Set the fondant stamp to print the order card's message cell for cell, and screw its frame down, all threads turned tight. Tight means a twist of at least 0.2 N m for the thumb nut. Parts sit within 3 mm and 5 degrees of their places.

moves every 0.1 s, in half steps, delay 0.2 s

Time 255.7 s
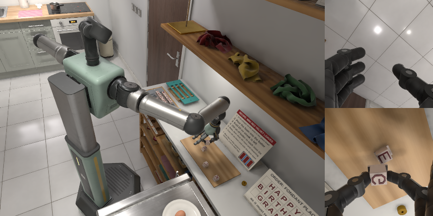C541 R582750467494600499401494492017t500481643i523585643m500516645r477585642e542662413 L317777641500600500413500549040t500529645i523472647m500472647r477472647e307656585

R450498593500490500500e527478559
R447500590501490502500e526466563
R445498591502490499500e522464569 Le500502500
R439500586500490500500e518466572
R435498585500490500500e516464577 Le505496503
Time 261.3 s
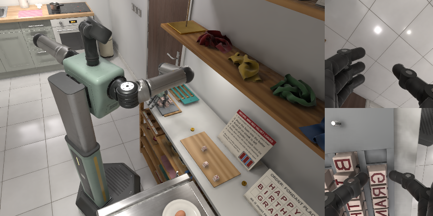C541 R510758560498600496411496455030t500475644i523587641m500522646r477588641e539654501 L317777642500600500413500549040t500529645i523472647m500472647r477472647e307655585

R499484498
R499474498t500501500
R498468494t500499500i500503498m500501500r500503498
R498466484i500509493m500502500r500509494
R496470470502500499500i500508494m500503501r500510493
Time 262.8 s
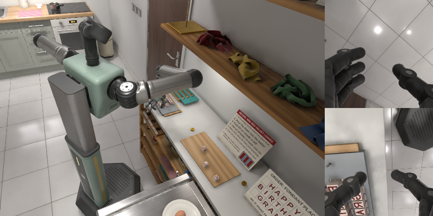C541 R506749537500600500411500455035t500473645i523599633m500526646r477598633e547648483 L317777641500600500413500549040t500529645i523472647m500472647r477472647e307655585

Lt500501500
Lt500512502i500489502m500489502r500489502
Ri500504496 Lt500538501i500469501m500469501r500469501
Lt500558490i500448494m500448494r500448494
Lt500561480i500439483m500439483r500439483
Li500459485m500459485r500459485
Ri500504496 Lt500525483i500473484m500473484r500473484
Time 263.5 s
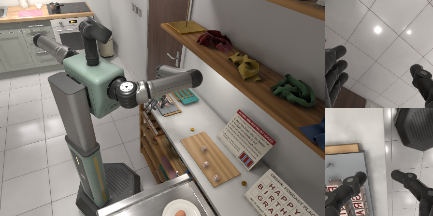C541 R506749537500600500411500455035t500472645i523598633m500526646r477598633e547648483 L317777642500600500413500549115t500567645i523435647m500435647r477435647e307655585

Lt500512490i500489491m500489491r500489491
hold
Lt500507494
Ri500504496 B501499497
B503495486
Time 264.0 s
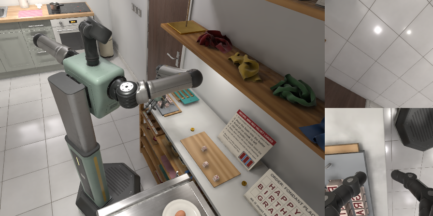C541 R506749537500600500411500455035t500472645i523598633m500526646r477598633e547648483 L317777642500600500413500549126t500599628i523399629m500399629r477399629e307655585

B507489471
B510483456
Ri500504496 B513479444
B515475436
B515474432
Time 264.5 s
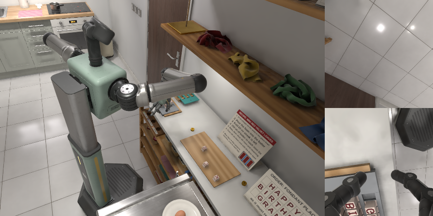C541 R517748525500600500407500464035t500473645i523598633m500526646r477598633e552648471 L340777649500600500418500558126t500603625i523399629m500399629r477399629e320655592

B515474431
Ri500504496 B514476435
B512479444
B509483456
B506489472
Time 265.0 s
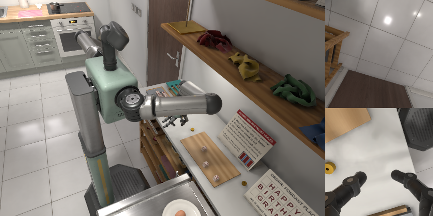C541 R541749493499600500401499488035t500473645i523597634m500526646r477598633e561648432 L400777657500600500435500576126t500603625i523399629m500399629r477399629e366655607

R494496502499500498500i500504497 B503495487
R496498501
hold
Ri500504496
hold
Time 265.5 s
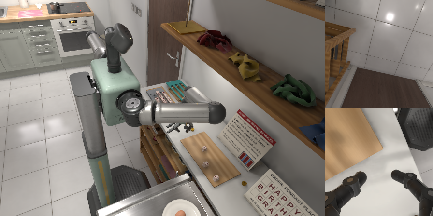C541 R545749483500600500400500495035t500473645i523599633m500526646r477598633e561648417 L416777656500600500441500581126t500603625i523399629m500399629r477399629e384655609

Ri500504497
hold
hold
Ri500501499
hold
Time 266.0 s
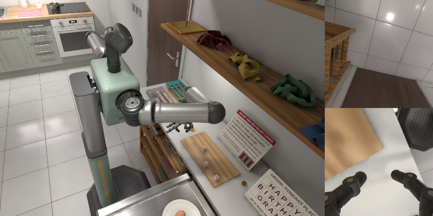C541 R546749483500600500400500495035t500473645i523602630m500526646r477598633e561648417 L417777656500600500441500581126t500603625i523399629m500399629r477399629e384655609

L499496498t500498502i500502501m500502501r500502501
L501480496t500494505i500506504m500506504r500506504
L501462496t500491507i500509505m500509505r500509505
L503438497t500489509i500506503m500506503r500506503
L507420496500504500500t500496504i500505503m500505503r500505503
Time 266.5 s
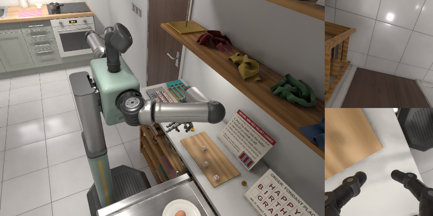C541 R546749483500600500400500495035t500473645i523602629m500526646r477598633e561648417 L417773656500600500441500581126t500598629i523404633m500404633r477404633e383653608

L520408490500508500500t500497503i500505504m500505504r500505504
L537410483500514500500t500496503
L562436476500522500500t500494504i500503502m500503502r500503502
L585466470498530501500t500499501i500502501m500502501r500502501
L596490466498536501500t500499501i500502501m500502501r500502501
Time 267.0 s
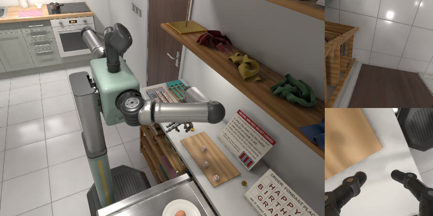C541 R546749483500600500400500495035t500473645i523602629m500526646r477598633e561648417 L423753654500600501448499585126t500592634i523411637m500411637r477411637e378647605

L602498465498536501500i500501500m500501500r500501500
L602498463500536500500t500499501
L598498464500536500500i500499500m500499500r500499500
L598498464500536500500i500499500m500499500r500499500
L596498464500534500500
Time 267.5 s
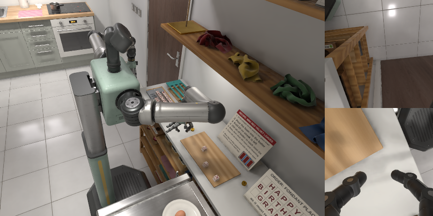C541 R546749483500600500400500495035t500473645i523602629m500526646r477598633e561648417 L450751646500600500478500598126t500590636i523413638m500413638r477413638e387655611

L582500468499530498500e562534520
L564500476500524500500e554514516
L553498481500520500500e549502513
L556496478500520500500e553500512
L575496470500528500500e570500511
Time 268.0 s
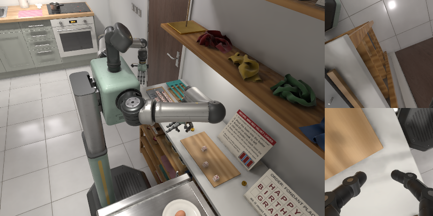C541 R546749483500600500400500495035t500473645i523602629m500526646r477598633e561648417 L472751638500600500506500600126t500590636i523412638m500412638r477412638e403664617

L592498466500534500500e588502510
L600500463500536500500e600496507
L602500463499536498500e601486503
L598498464499534498500e601476496
L598496464500536500500e606468486
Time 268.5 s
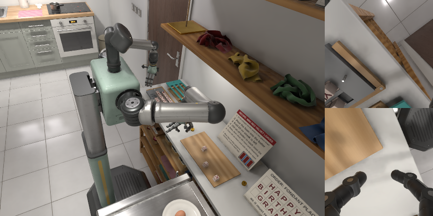C541 R546749483500600500400500495035t500473645i523602629m500526646r477598633e561648417 L495751630499600500535501594126t500590636i523412638m500412638r477412638e423664619

L598498464500536500500e610464479
L600498463500536500500e612462470
L600496463499536498500e611470460
L600496463499536498500
L600498463500536500500
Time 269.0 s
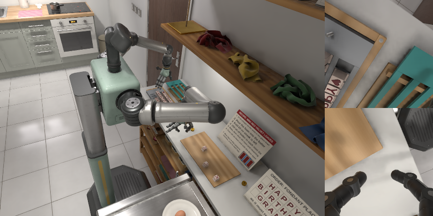C541 R546749483500600500400500495035t500473645i523602629m500526646r477598633e561648417 L522751622499600499564501577126t500590636i523412638m500412638r477412638e451655615

L594500465500534500500
L586498467499532498500
L573500471499528498500
L550504479502520499500
L528504488502512499500
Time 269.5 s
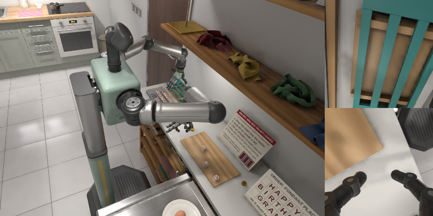C541 R546749483500600500400500495035t500473645i523602629m500526646r477598633e561648418 L549751613499600499585502552126t500590636i523412638m500412638r477412638e478654601

L511502495
L499500498
hold
hold
hold
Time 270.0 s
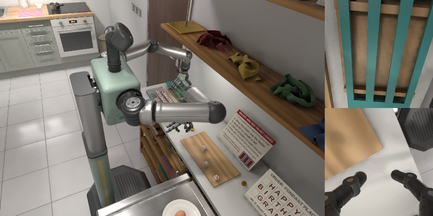C541 R546749483500600500400500495035t500473645i523602629m500526646r477598633e561648417 L555752611499600500589501545126t500590636i523412638m500412638r477412638e487656593

hold
L495498497
hold
L496498499
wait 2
L503510497t500498501i500501501m500501501r500501501
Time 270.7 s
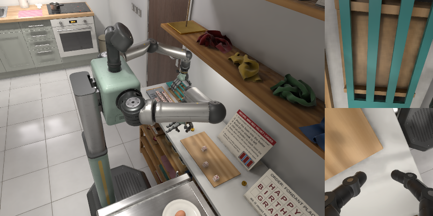C541 R546749483500600500400500495035t500473645i523602629m500526646r477598633e561648417 L555752611499600500589501545126t500590636i523412638m500412638r477412638e487656594

L510520497t500496502i500502501m500502501r500502501
L510524497t500493504i500503502m500503502r500503502
L506522498t500499501i500502501m500502501r500502501
L501522498
L498520499
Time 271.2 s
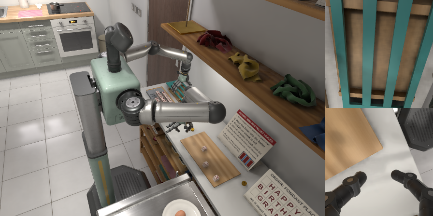C541 R546749483500600500400500495035t500473645i523602629m500526646r477598633e561648417 L557756611499600500589501545126t500587638i523413639m500413639r477413639e490659590

L495514497
L495510497
hold
hold
hold
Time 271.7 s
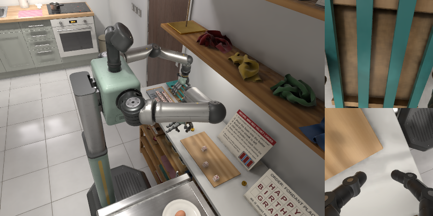C541 R546749483500600500400500495035t500473645i523602629m500526646r477598633e561648417 L557761611499600500589501545126t500587638i523415639m500415639r477415639e491663589

Lt500496503i500503502m500503502r500503502
Lt500492505i500506504m500506504r500506504
Lt500494504i500509506m500509506r500509506
Lt500493504i500504503m500504503r500504503
Lt500499500i500505503m500505503r500505503
Lt500494503i500502501m500502501r500502501
